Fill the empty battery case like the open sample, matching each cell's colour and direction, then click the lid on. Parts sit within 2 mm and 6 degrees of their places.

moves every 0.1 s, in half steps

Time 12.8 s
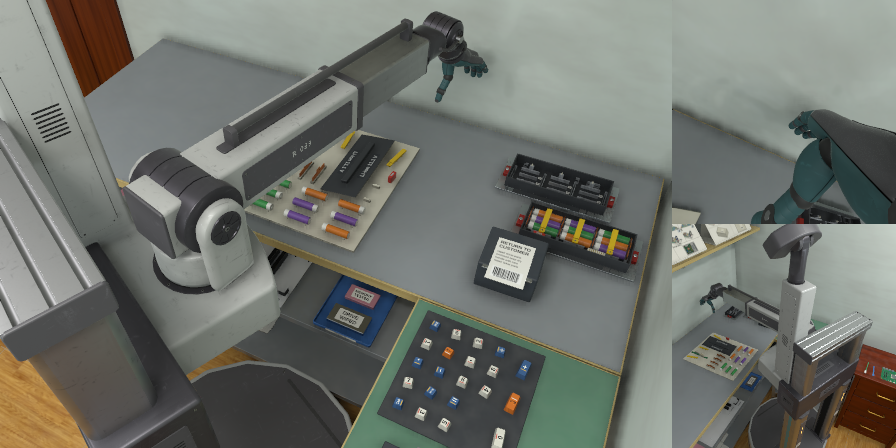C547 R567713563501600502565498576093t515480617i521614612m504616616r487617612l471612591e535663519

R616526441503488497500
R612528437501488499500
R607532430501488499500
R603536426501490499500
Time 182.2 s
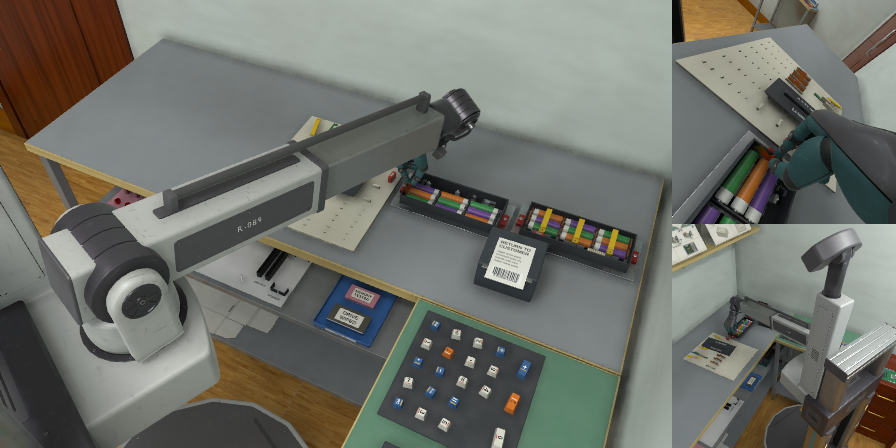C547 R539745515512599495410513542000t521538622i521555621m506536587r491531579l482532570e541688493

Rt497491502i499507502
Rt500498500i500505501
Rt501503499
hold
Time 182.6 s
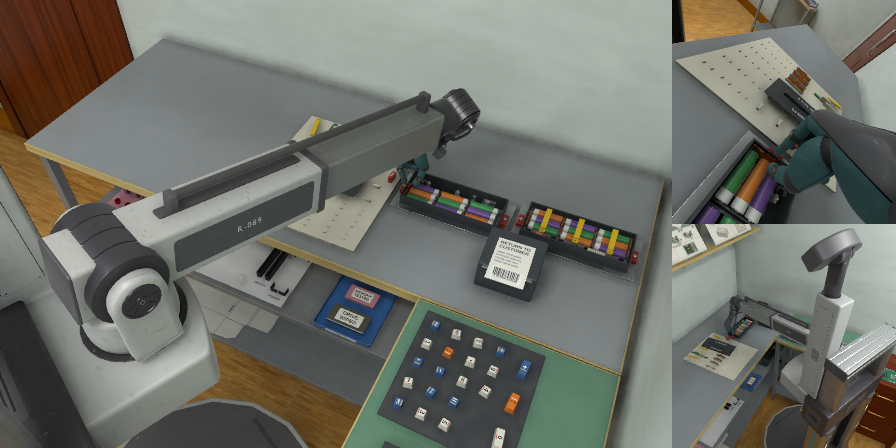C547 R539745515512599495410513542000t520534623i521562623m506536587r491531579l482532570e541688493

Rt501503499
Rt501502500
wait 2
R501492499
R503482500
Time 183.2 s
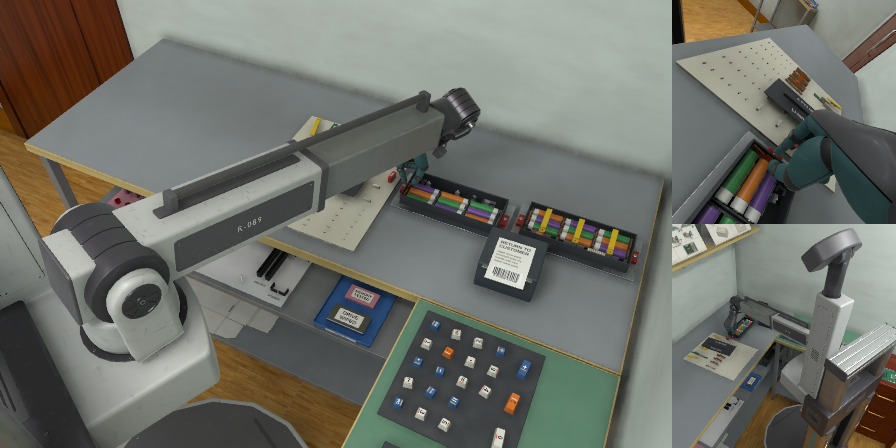C547 R539744515512599495410513542000t521537622i521562623m506536587r491531579l482532570e541687493

R507472504
R515468508
R516472509
R513480506
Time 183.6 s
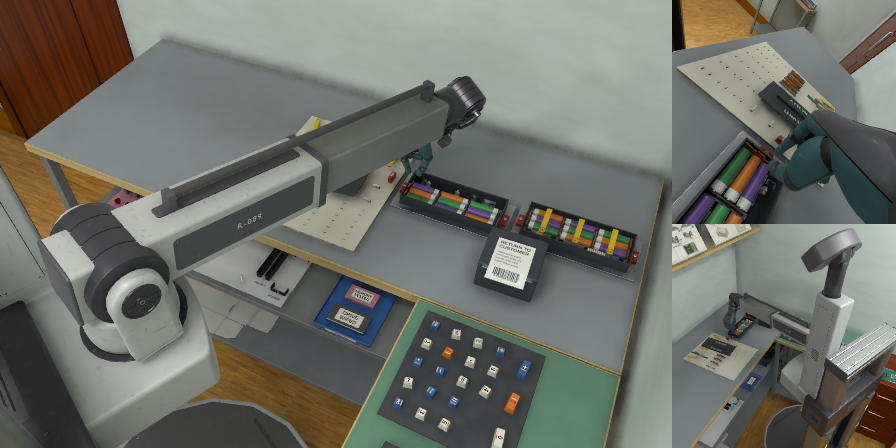C547 R541738516512599495410513542000t521537623i521562623m506536587r491531579l482532570e543682494

R509490502
hold
hold
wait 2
R492504490506502503500
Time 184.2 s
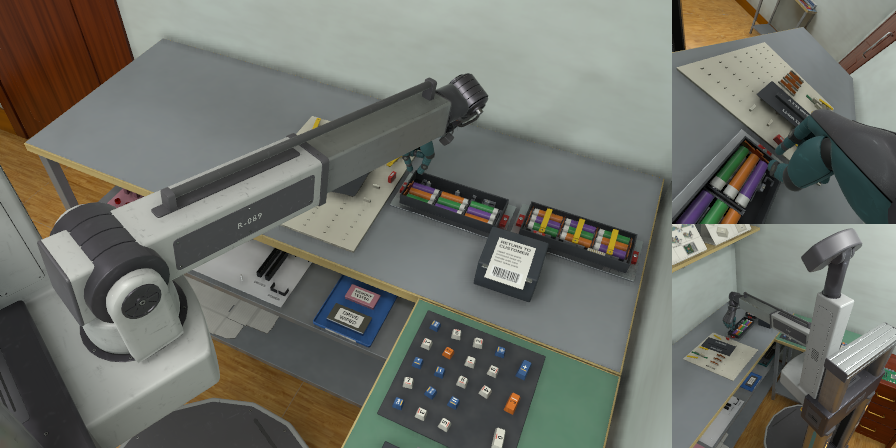C547 R542737517512599495410513542000t521537623i521562623m506536587r491531579l482532570e544681495

R482510481512502505500
R472518469519504506500
R467522468523506507500
R473526473519504506500
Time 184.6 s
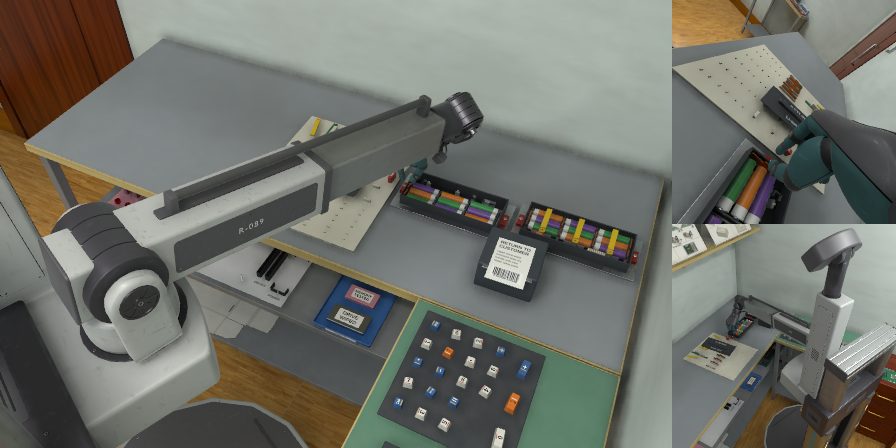C547 R536740512508600506411504546000t521537623i521562623m506536587r491531579l482532570e540686484

R487526485510502504500
R497520497504500501500
R503514503
R504508504
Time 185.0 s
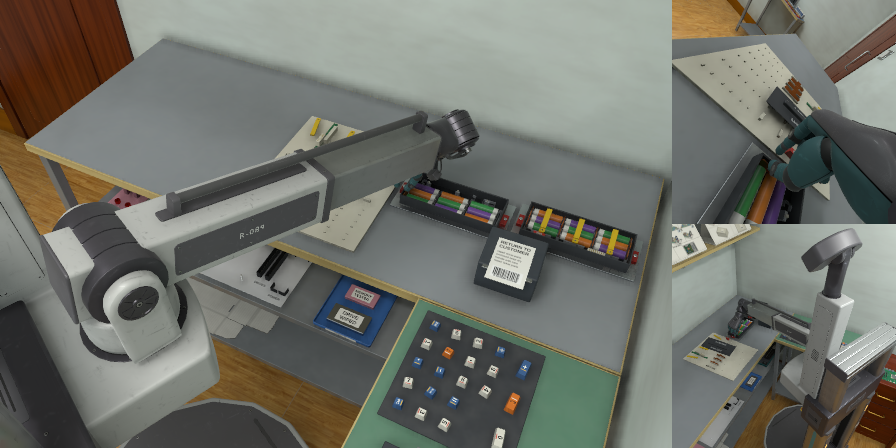C547 R534745511506599511411500546000t521537622i521562623m506536587r491531579l482532570e539690480

R503502506
R503502506t499499500
R505502507t499498500
hold
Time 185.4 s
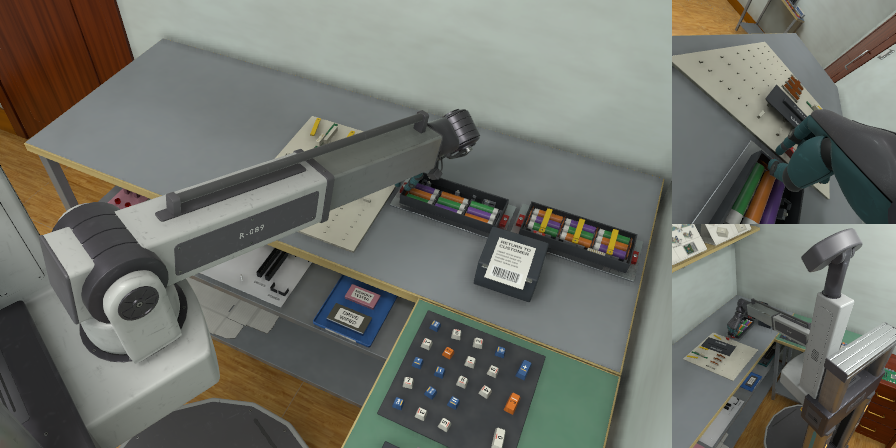C547 R535745512506599511411500546000t521537622i521562623m506536587r491531579l482532570e539691481

Rt497497501
R500498497
R500494494t498498501
R504482498497500500500t500499501
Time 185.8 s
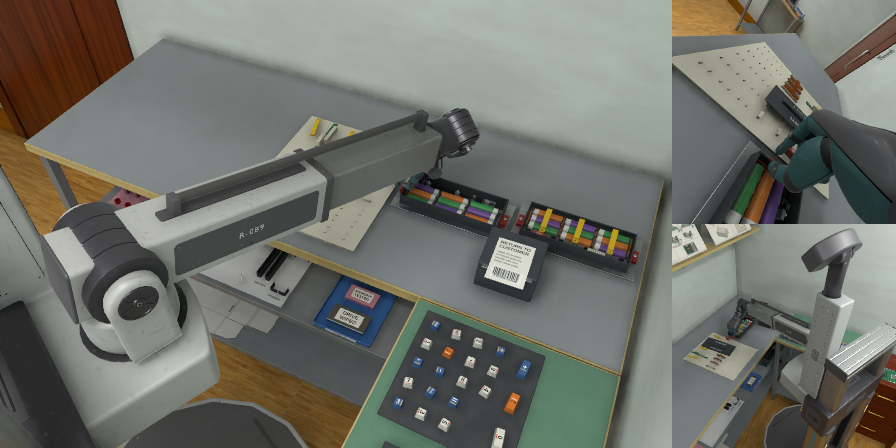C547 R535744512506599511411500546000t519535623i521562623m506536587r491531579l482532570e539690481

R510470507493498499500t501501500
R522468517484496496500
R531474525477494493500
R530482527478496494500
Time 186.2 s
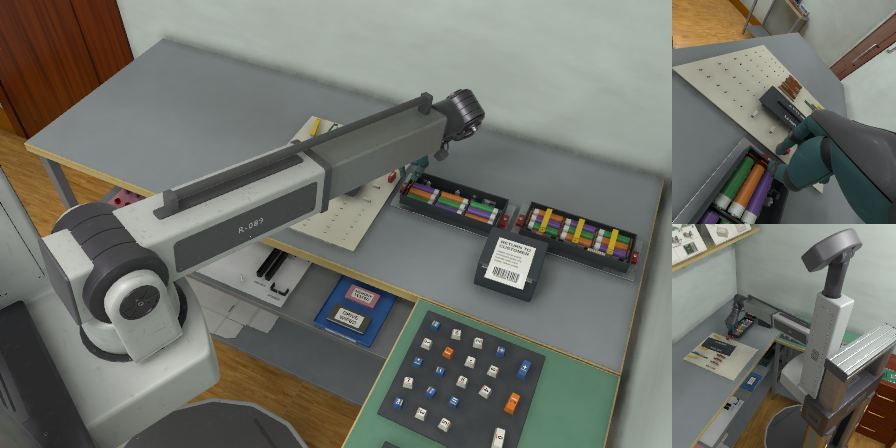C547 R539739514509600501410507544000t520536623i521562623m506536587r491531579l482532570e542683489

R522488520484496496500t500501500
R513492509491498498500
hold
hold
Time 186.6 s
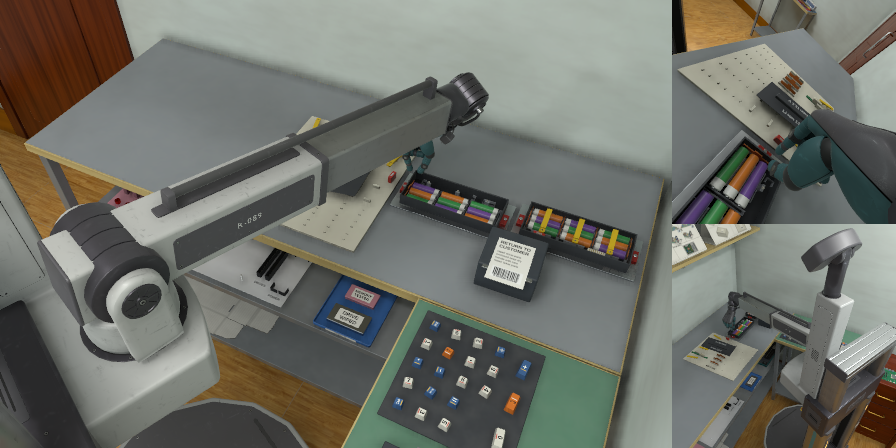C547 R542737517511599494410513542000t520537623i521562623m506536587r491531579l482532570e544681495

hold
hold
hold
R500500500
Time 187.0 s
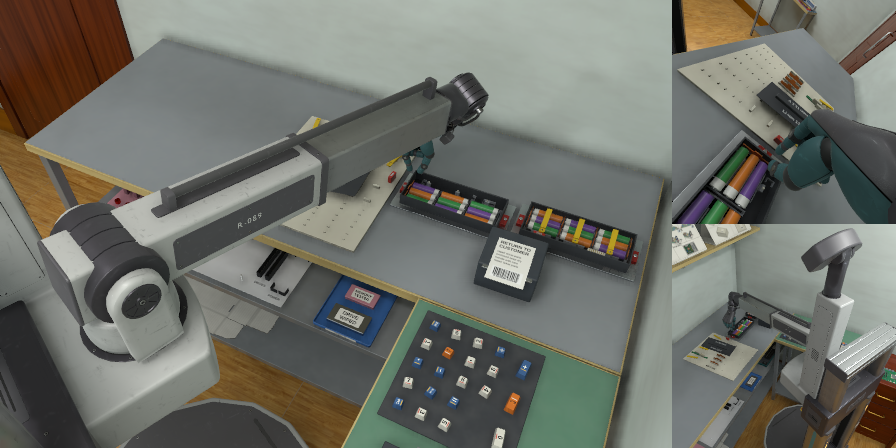C547 R542737517511599494410513542000t520537623i521562623m506536587r491531579l482532570e544681495

R493498510500506500500
R485494522500514500500
R475492539501526501500
R464490554501536501500
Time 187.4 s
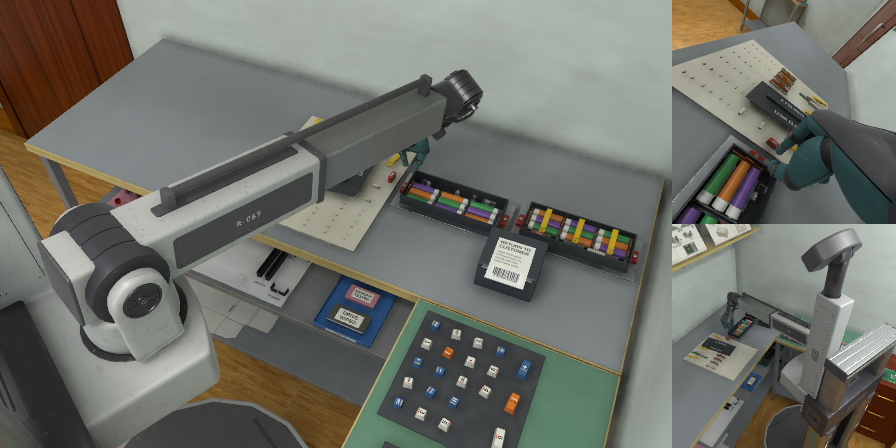C547 R539736522510599493415512551000t520537623i521562623m506536587r491531579l482532570e541680497

R455490570501548501500
R450490579501556501500
R449494583503562503500
R451496580504564501500
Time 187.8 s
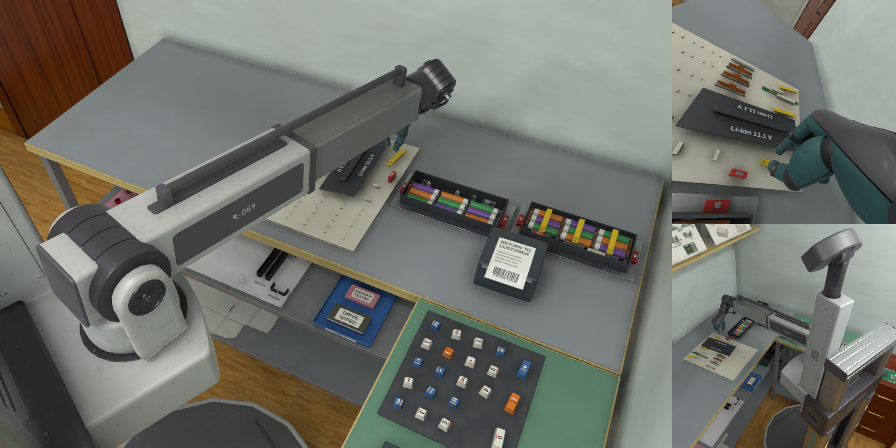C547 R528734537505599490440511579000t520537623i521562623m506536587r491531579l482532570e529679504

R457498574504564501500
R462500565503564500500
R466500558503564500500
R468500552504566498500
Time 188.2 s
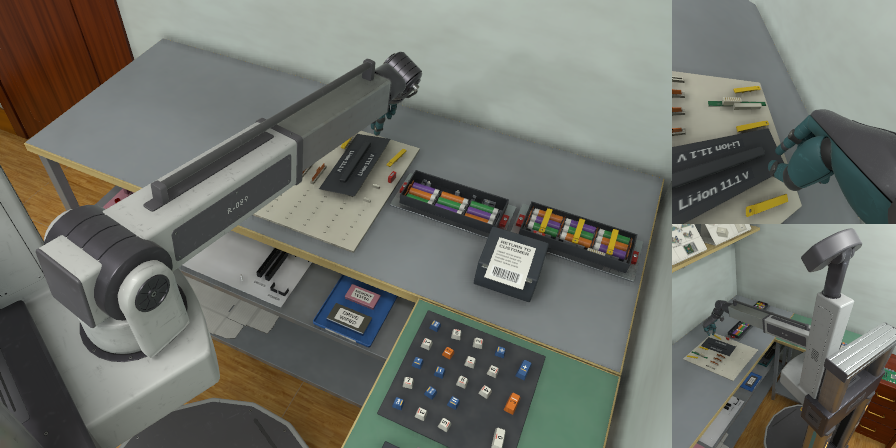C547 R519734552500600491482509598000t520537623i521562623m506536587r491531579l482532570e513679510

R471500544504566498500
R472500534504564498500
R474500525504564498500
R474500517503564497500
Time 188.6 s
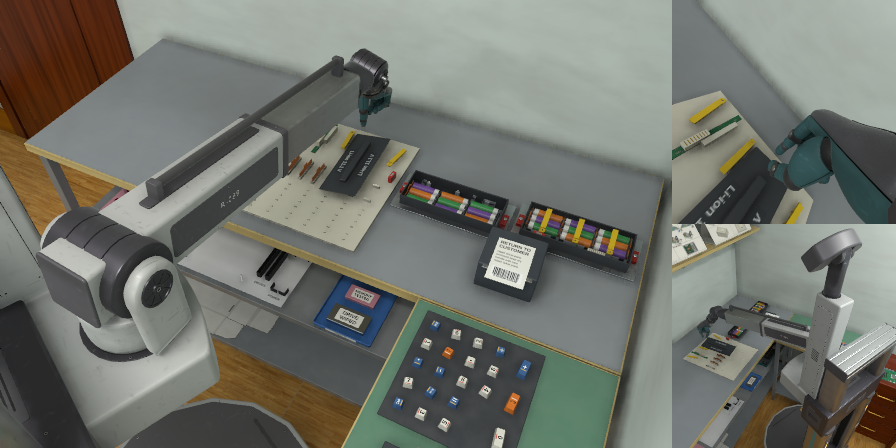C547 R513734560497600494528507596000t520537623i521562623m506536587r491531579l482532570e498680514

R473500508503564497500
R473498500503564497500
R471498490503566497500
R468500482500564497500
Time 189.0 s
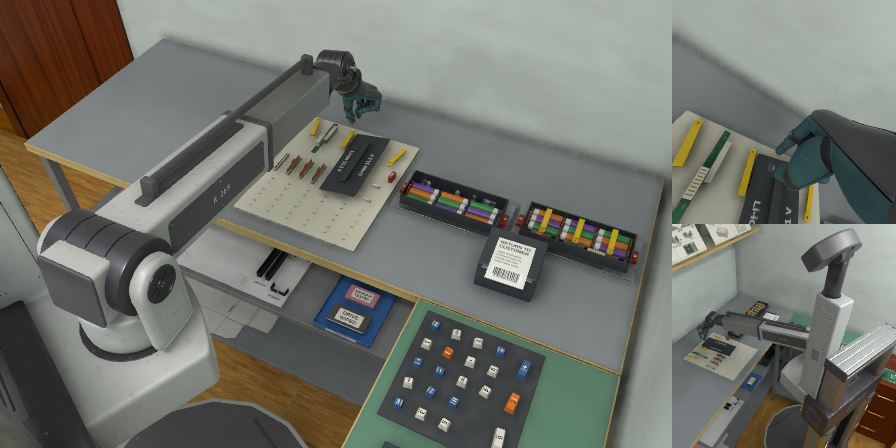C547 R507734561496600498568504573000t520537623i521562623m506536587r491531579l482532570e482680516

R463500472500564497500
R462500465500564497500
R458500457500566497500
R452500451500566497500
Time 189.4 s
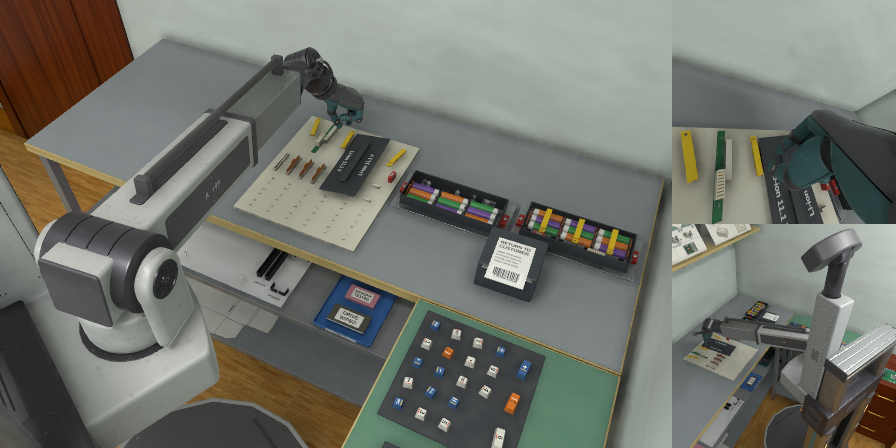C547 R499734554497600501594503535000t520537623i521562623m506536587r491531579l482532570e467680517

R445500444500564497500
R441502440497564497500
R433508437496564499500
R431514437496562499500
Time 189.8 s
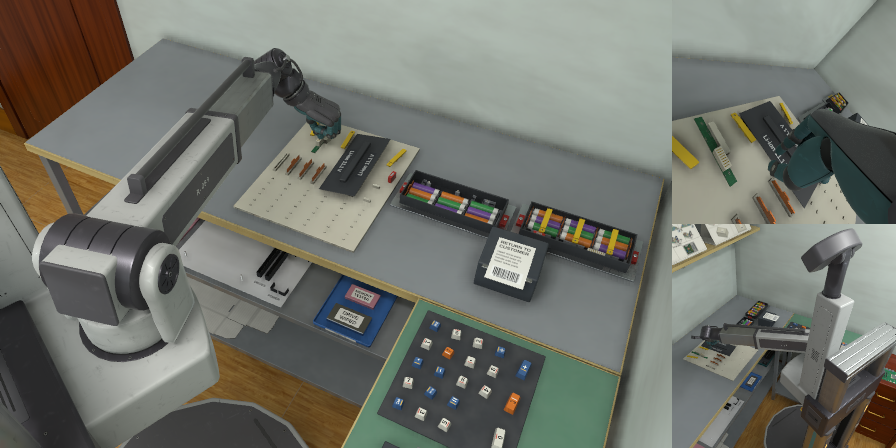C547 R486735542500600503599501489000t520537623i521562623m506536587r491531579l482532570e452681516

R435518441497554500500
R445518450497544500500
R460516464497532500500
R473514476496522502500
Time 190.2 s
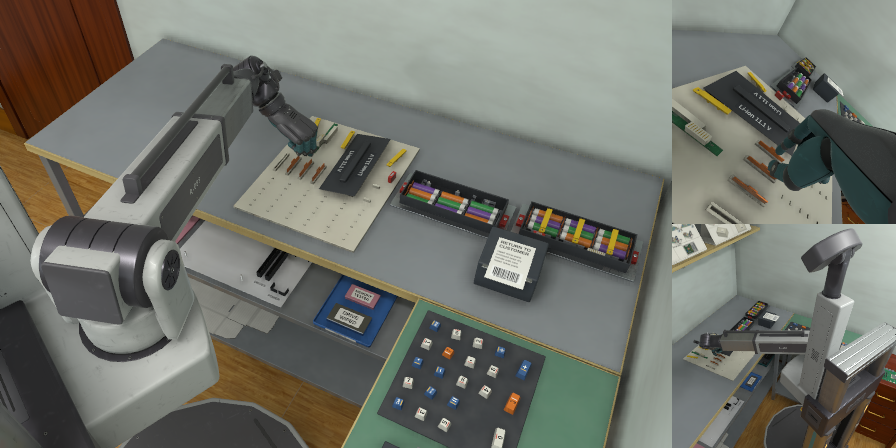C547 R474738532502600503591500458000t520537623i521562623m506536587r491531579l482532570e442684515

R485508487
hold
R501500499
hold
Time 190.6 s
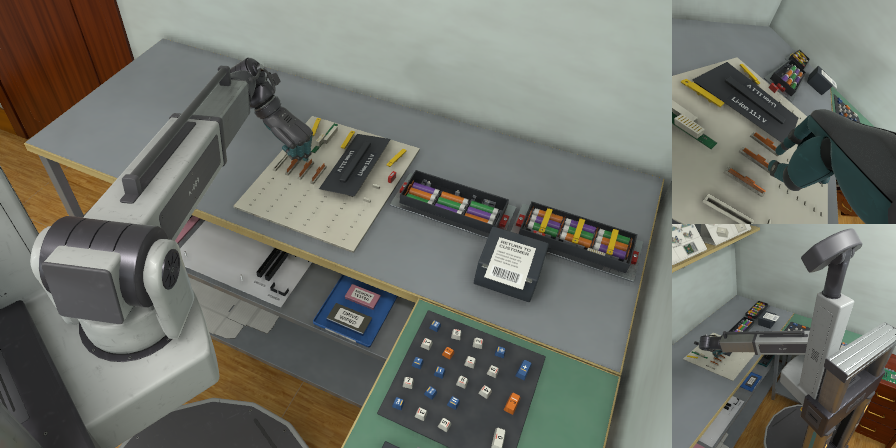C547 R472739531501600501589500454000t520537623i521562623m506536587r491531579l482532570e441685515

Rt500505499
hold
hold
hold
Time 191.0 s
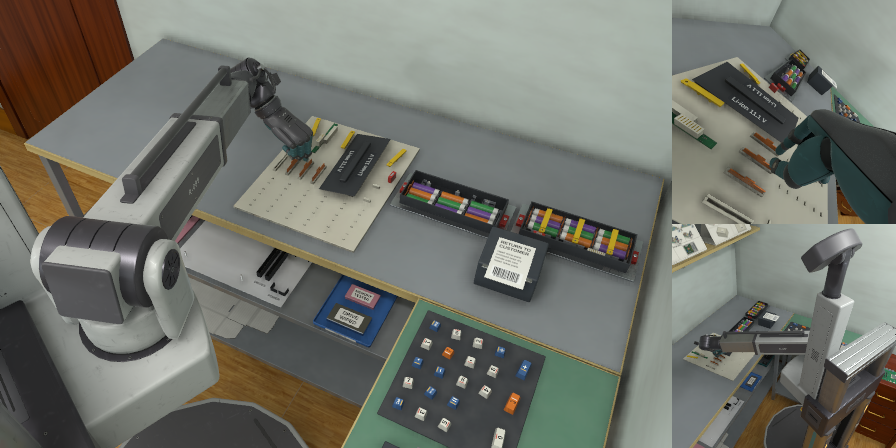C547 R472739531501600501589500454000t520541622i521562623m506536587r491531579l482532570e441685515

hold
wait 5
R506508503
R509518508
R512526511
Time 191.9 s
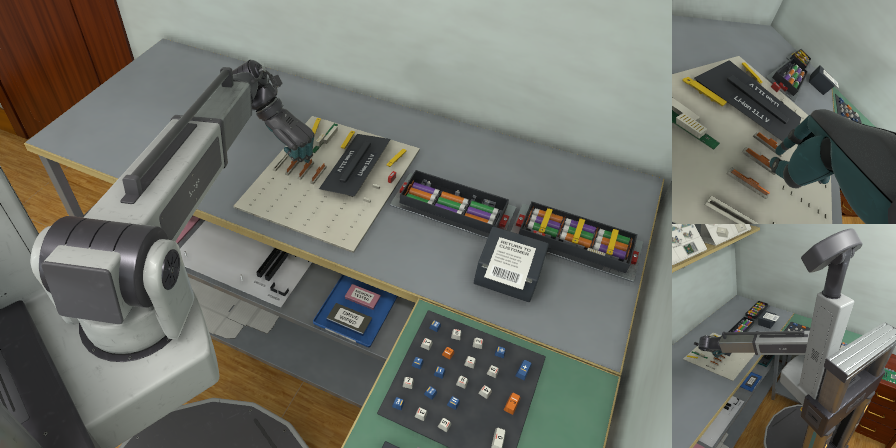C547 R473742532501600501589500454000t520541622i521562623m506536587r491531579l482532570e442687516

R512528511
R509526508
R506522503
R504514498
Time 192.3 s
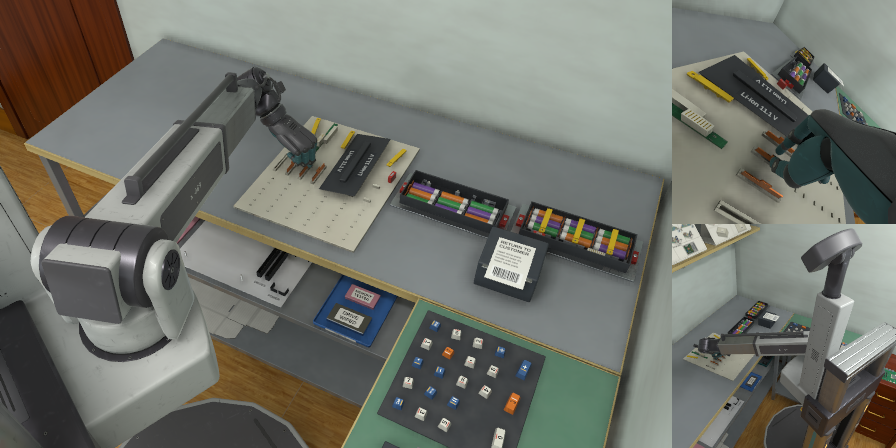C547 R474747533501600501589500454000t520541622i521562623m506536587r491531579l482532570e443692518

R506508497
hold
R504500498
hold
hold
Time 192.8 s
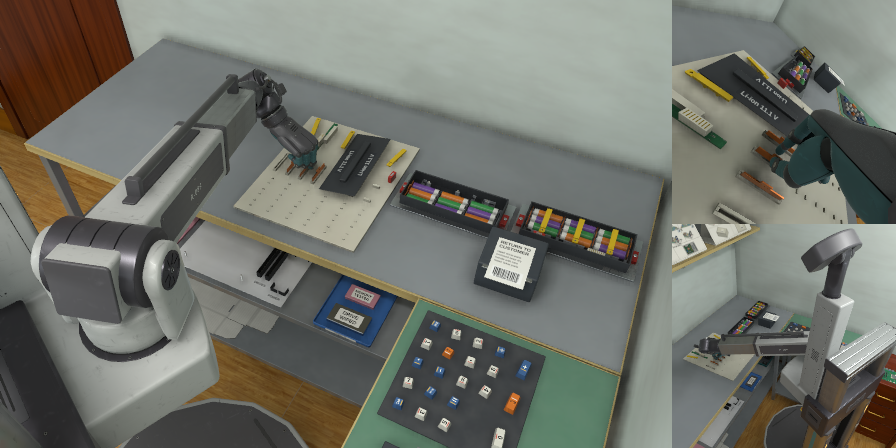C547 R475748533501600501589500454000t520541622i521562623m506536587r491531579l482532570e444692518

Ri500494499
R503500500501500501500i500492499
hold
hold
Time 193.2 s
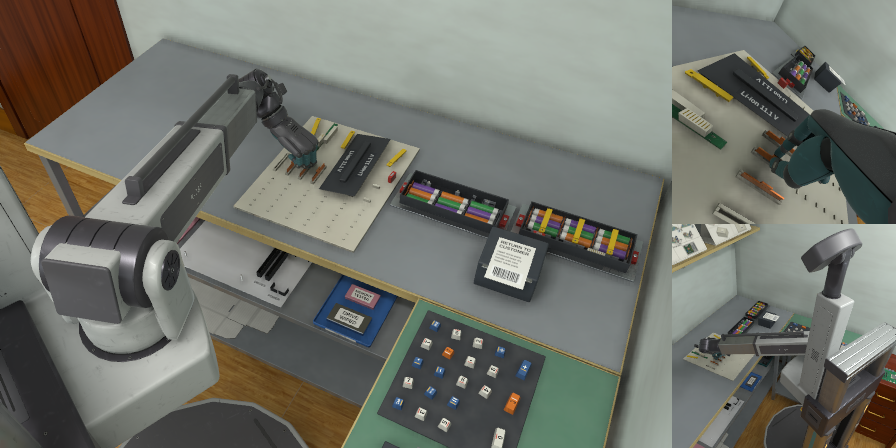C547 R475748533500600501589501454000t520541622i521556621m506536587r491531579l482532570e444692518

Rt501500499i501500500
hold
Rt502502498
Ri500499500
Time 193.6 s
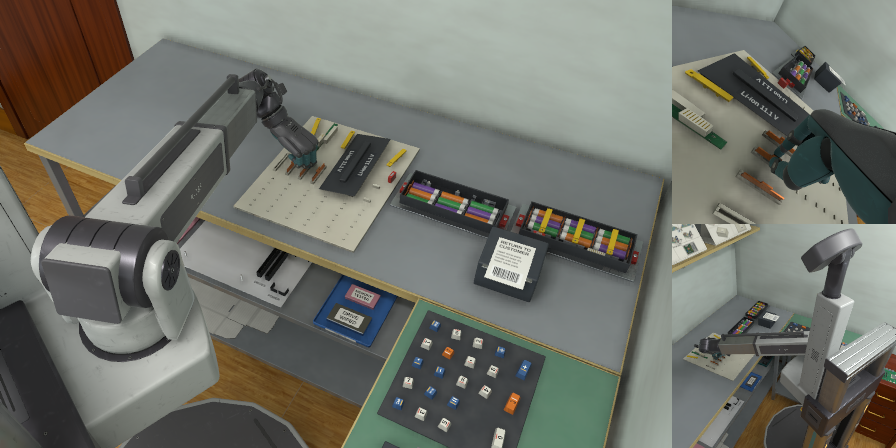C547 R475748533500600501589501454000t522541621i522556621m506536587r491531579l482532570e444692518

Rt501503499
Rt501503500
Rt501502501
Rt501502502
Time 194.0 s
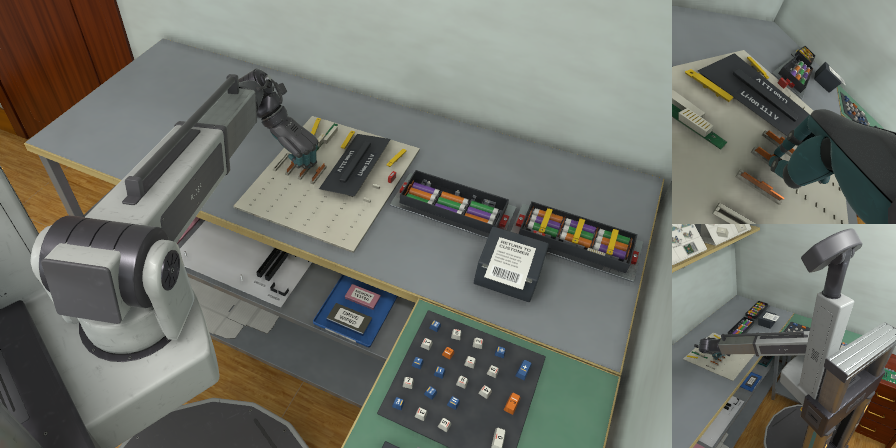C547 R475748533500600501589501454000t522541622i522556621m506536587r491531579l482532570e444692518

Rt501501501
R503496500
R503488500
R504476498
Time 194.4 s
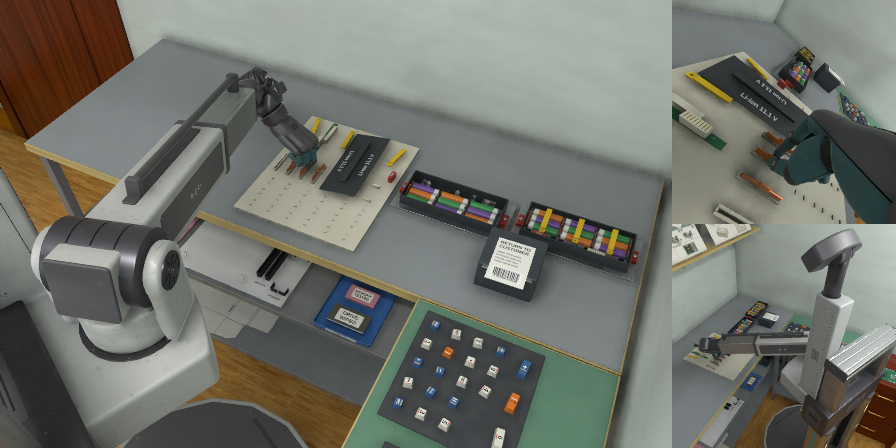C547 R475746533500600502589501454000t523541623i522556621m506536587r491531579l482532570e444691518

R510464498
R534456496
R563452493499500501500
R594460486499500504500
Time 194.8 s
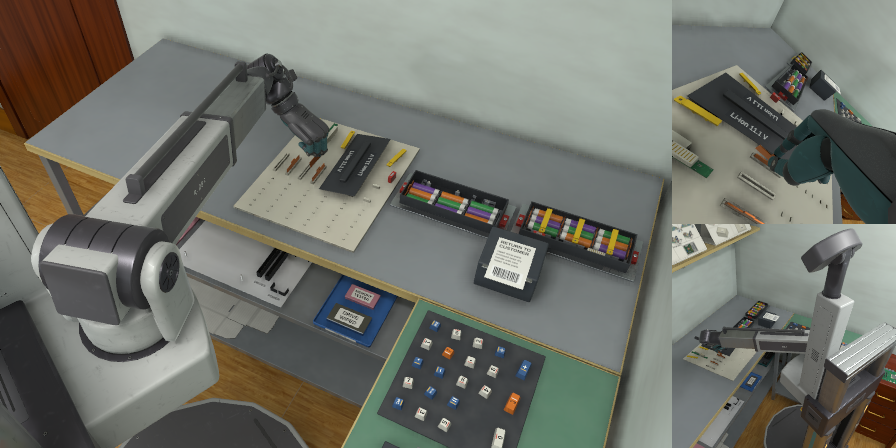C547 R484737532499600501589501454000t523541623i522556621m506536587r491531579l482532570e450684517

R614472479497500506500
R625484473
R624494467497500503500
R623498463497502503500
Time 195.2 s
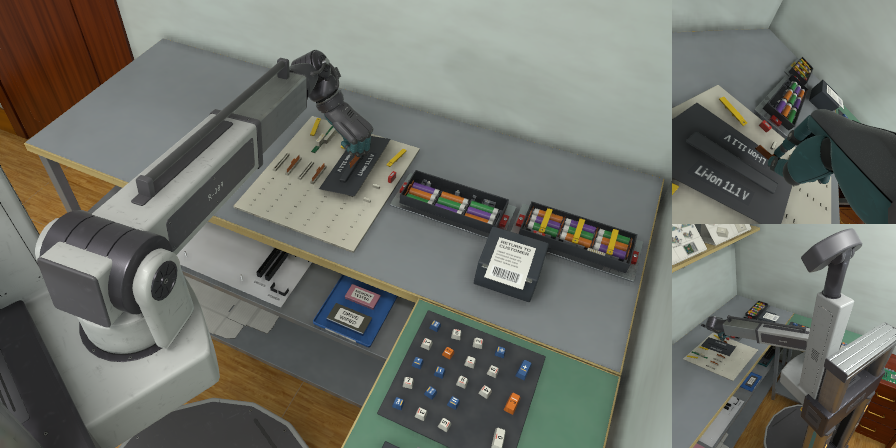C547 R509734526496600499588504453000t523541623i522556621m506536587r491531579l482532570e472680513

R621500456497502503500
R620500452499500504500
R616502447499500504500
R613506441497500503500
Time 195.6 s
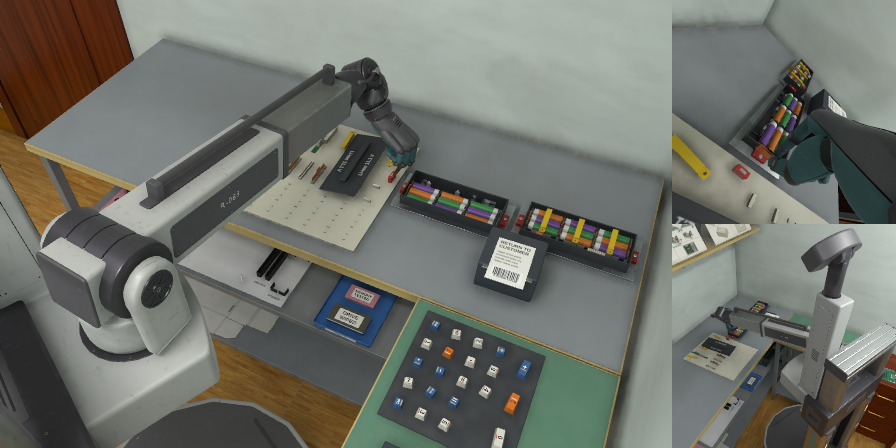C547 R534734515492600498588506453000t523541623i522556621m506536587r491531579l482532570e496680506

R605512441497500503500
R590516446
R573520453499502501500
R551518465
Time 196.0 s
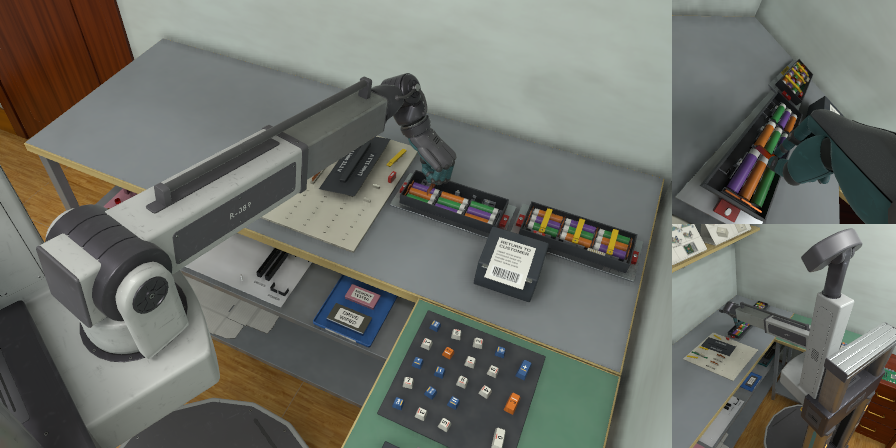C547 R551738504490599496588507452000t523541623i522556621m506536587r491531579l482532570e513682498

R532512477
R516506488
hold
hold
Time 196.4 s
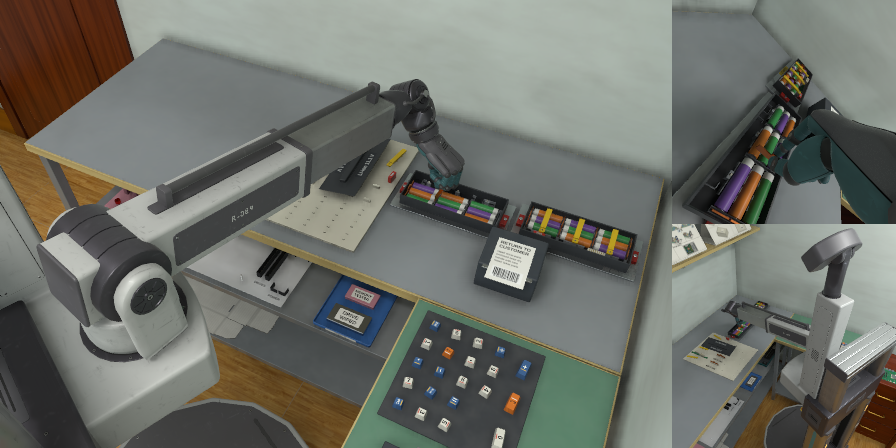C547 R554739502490599496587507452000t523541623i522556621m506536587r491531579l482532570e517684496

hold
hold
R499510499500494503500
R499520499502488507500
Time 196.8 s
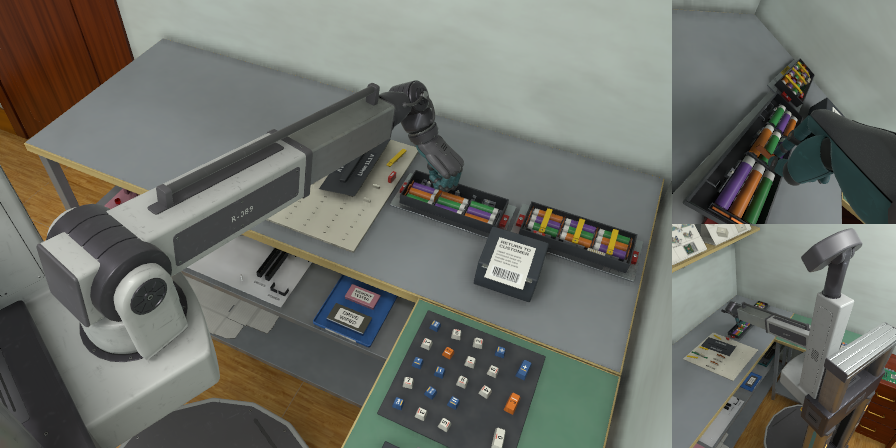C547 R554740502489599496589508455000t523541623i522556621m506536587r491531579l482532570e517684495

R499524499502486507500
R499524499503488506500
R500518500
R501512501
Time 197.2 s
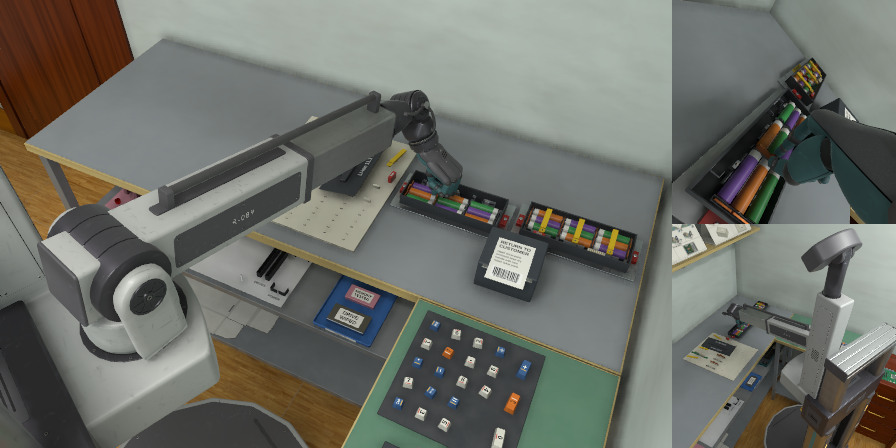C547 R553745502486599496591511461000t523541623i522556621m506536587r491531579l482532570e517687493

hold
R501504501
R501502501501498499500
R503502500
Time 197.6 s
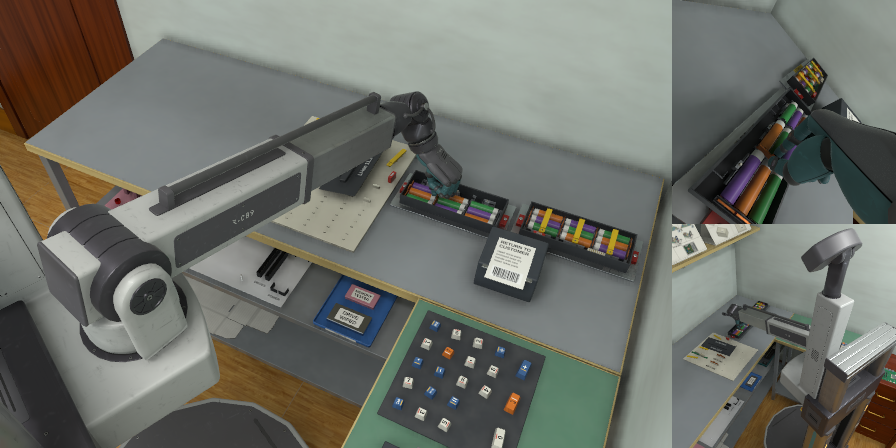C547 R553746503487599497591511461000t523541623i522556621m506536587r491531579l482532570e517688494

R501502499503500500500
R500502497504500498500
R500502497504500498500t497500498
R501504499504500498500t495498498
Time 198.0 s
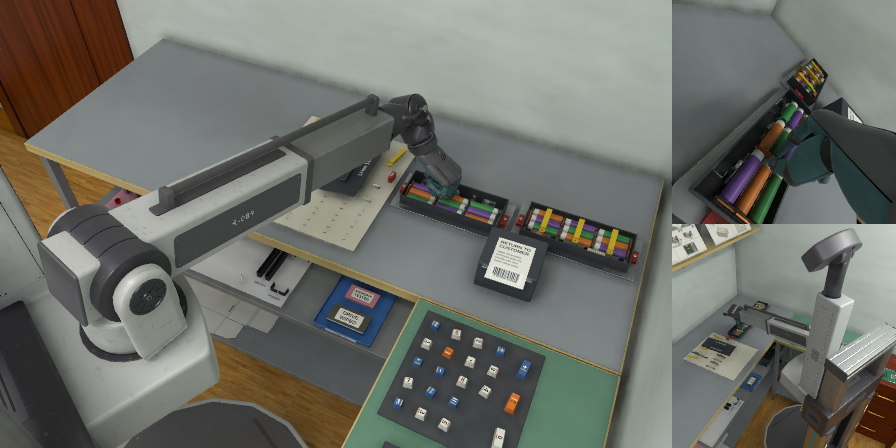C547 R553746503488599499592511462000t522541622i522556621m506536587r491531579l482532570e516689492

Rt494497498
Rt496498498
Rt499500498
Rt502502500
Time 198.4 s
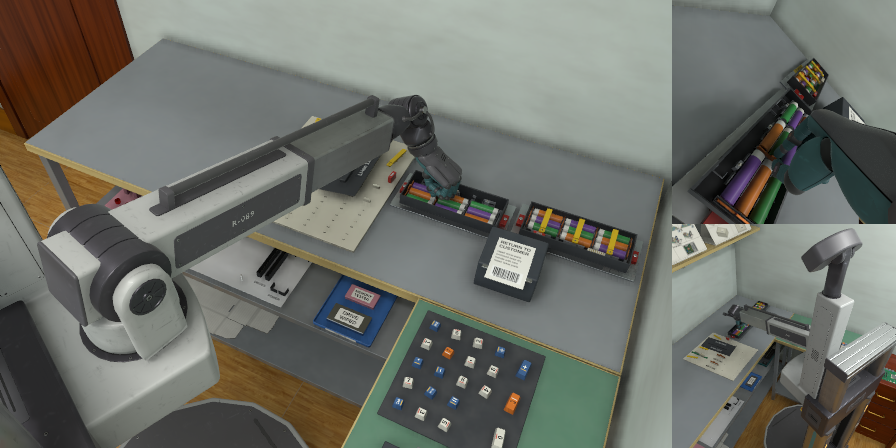C547 R553746503488599500592511462000t518539620i522555621m506536587r491531579l482532570e516689492

Rt503502502
R501500499
Rt502497502i500504501
Rt502493502
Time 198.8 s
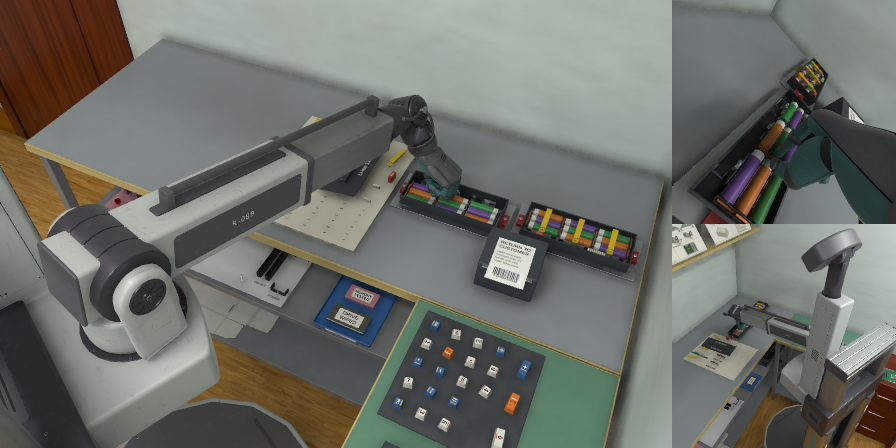C547 R553746503488599500592511462000t520540622i522557622m506536587r491531579l482532570e516689491

Rt502490502i500505501
Rt502490502
Rt501492501i500504501
Rt501498500
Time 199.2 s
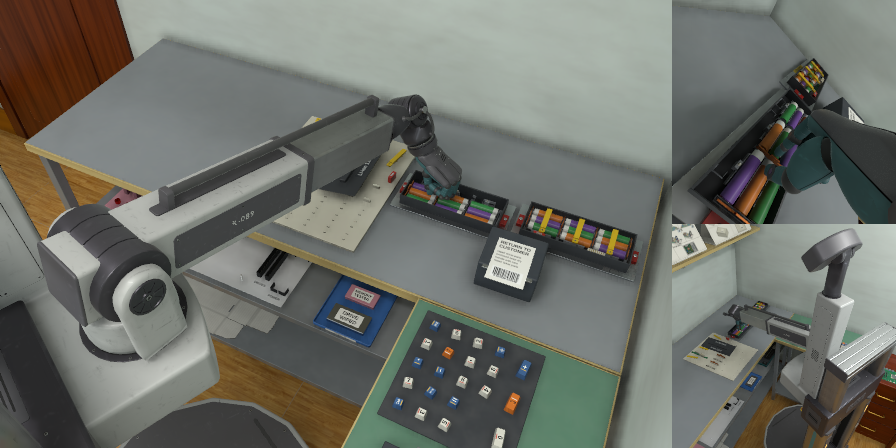C547 R553746503488599500592511462003t522530624i522559622m506536587r491531579l482532570e516689492

Rt500505498
Rt498507499i500504501
Rt498506499
Ri501504501
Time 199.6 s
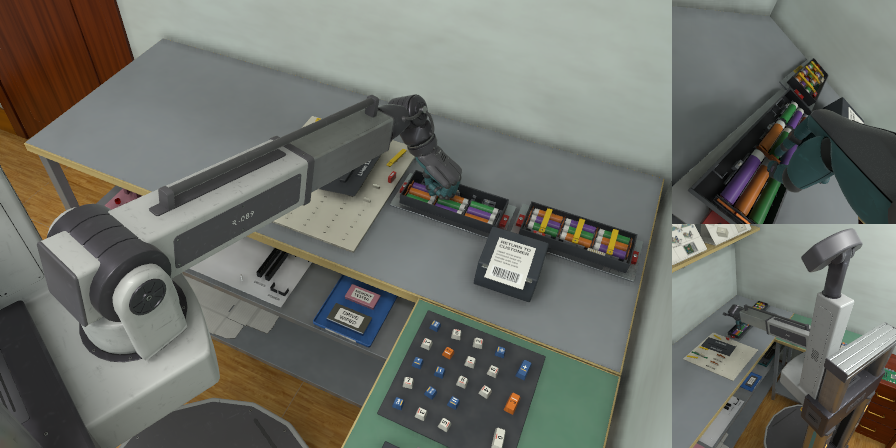C547 R553746503488599500592511462000t521536622i521559622m506536587r491531579l482532570e516689492

hold
hold
R501494499i501504501
R501484499
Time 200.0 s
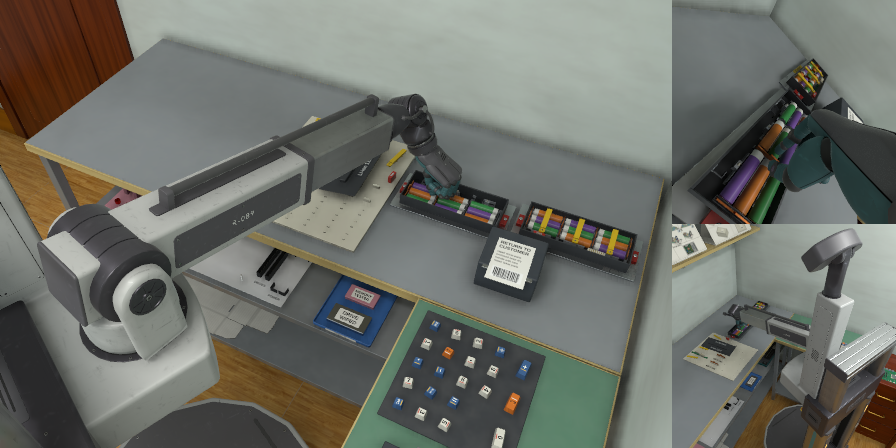C547 R553745503488599500592511462000t521536622i522562623m506536587r491531579l482532570e516688491

R494474495i500503500
R487468491i499500500
R485472489
R490480491i499499500
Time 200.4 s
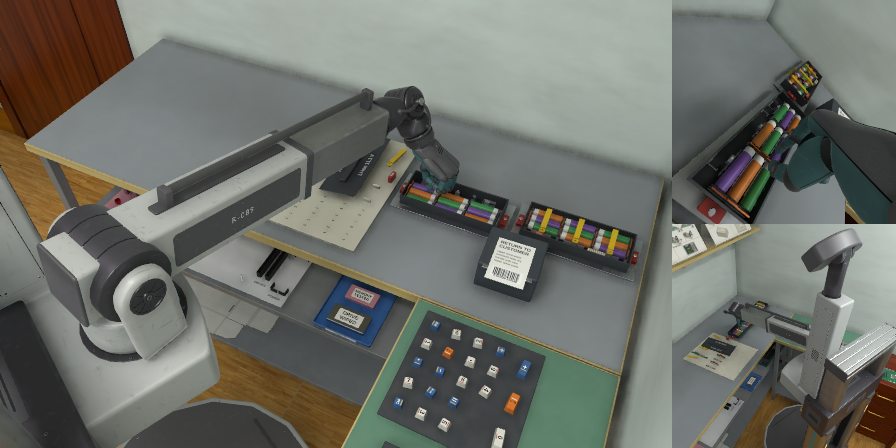C547 R551739501488599500592511462000t521536622i522563623m506536587r491531579l482532570e514683490

R496490496
hold
R501500499
hold
hold
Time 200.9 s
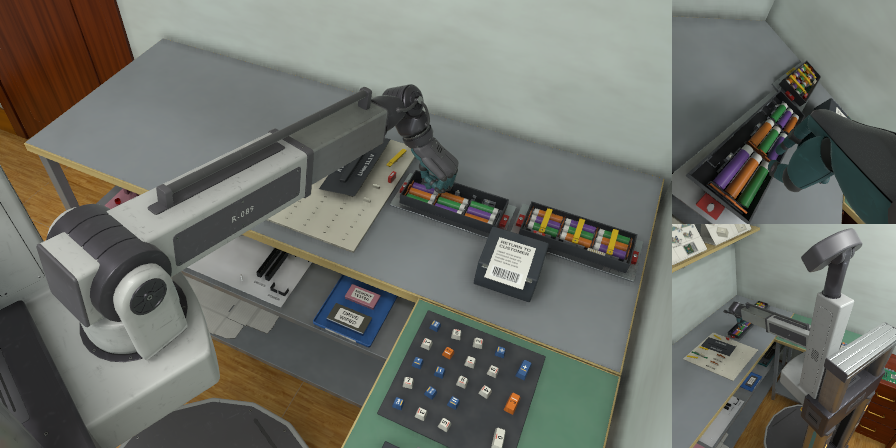C547 R550738501488599500592511462000t521536622i521563623m506536587r491531579l482532570e513682489

hold
R492496506
R478492515500502500500
R457486529500502497500
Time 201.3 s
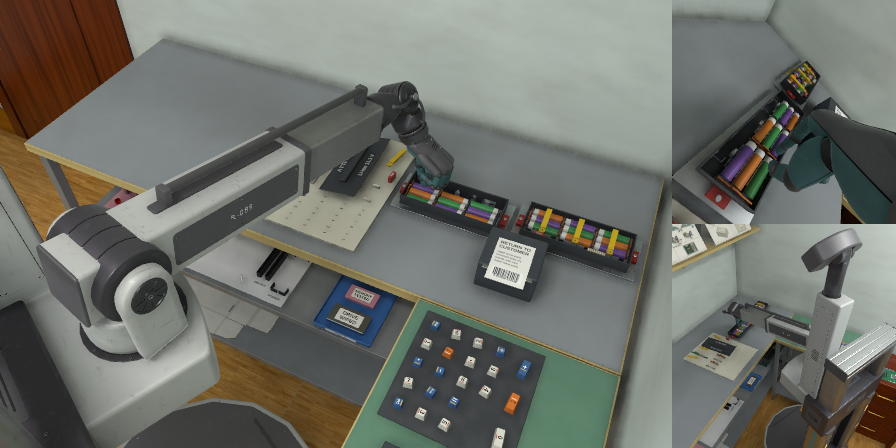C547 R547737503488599500591511461000t521536622i521563623m506536587r491531579l482532570e511681491

R441484541501502496500
R420484549501502496500
R402488554500504494500
R391492555500504494500
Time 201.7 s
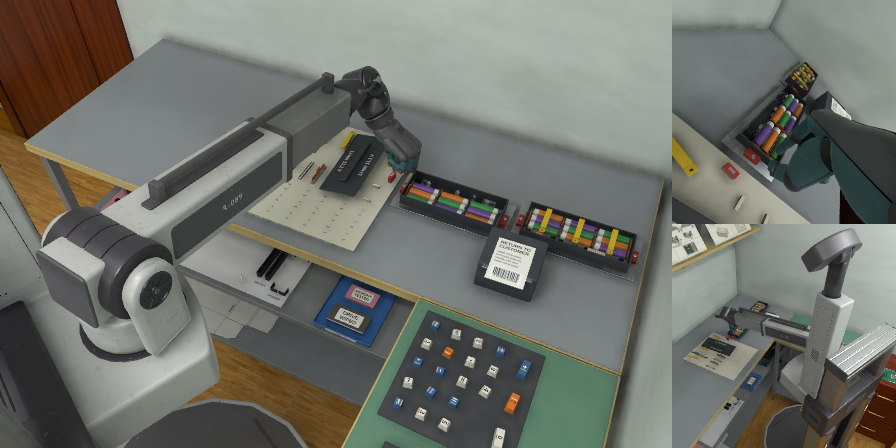C547 R529734514493600501591507459000t521536622i521563623m506536587r491531579l482532570e495679499

R386498551501504496500
R383500545501504496500
R380500540501504496500
R381504532500504494500
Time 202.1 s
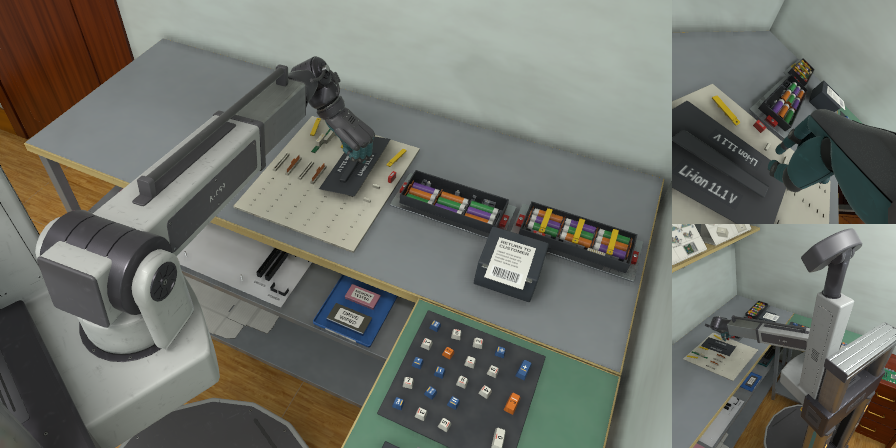C547 R507734522497600501590504457000t521536622i521563623m506536587r491531579l482532570e472680507

R385512525500504494500
R400518517501504496500
R417522511
R444520505500502500500
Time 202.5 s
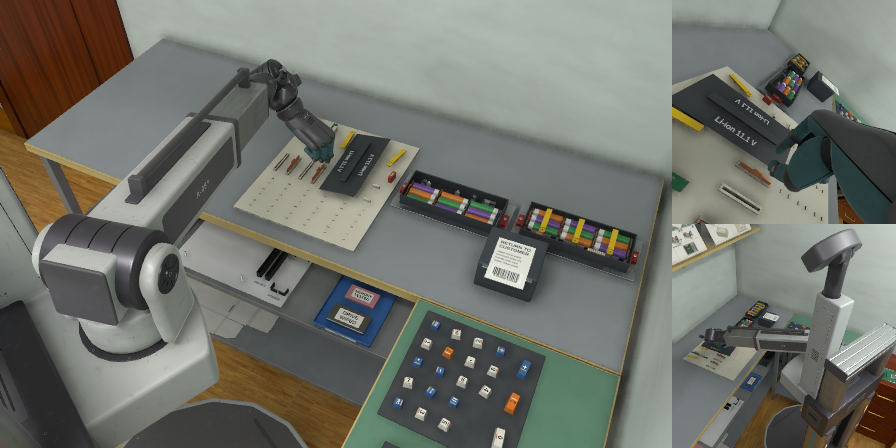C547 R485737526501600502589500455000t521536622i521563623m506536587r491531579l482532570e452683511

R465516503
R485508502500500500500
hold
R501500499
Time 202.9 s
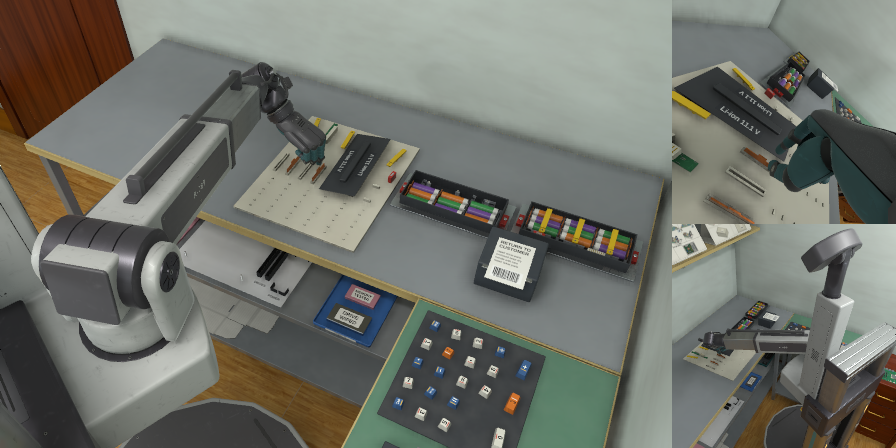C547 R480739527502600502589500454000t521536622i521563623m506536587r491531579l482532570e447685511

hold
Rt500505499
R503500500
hold
hold
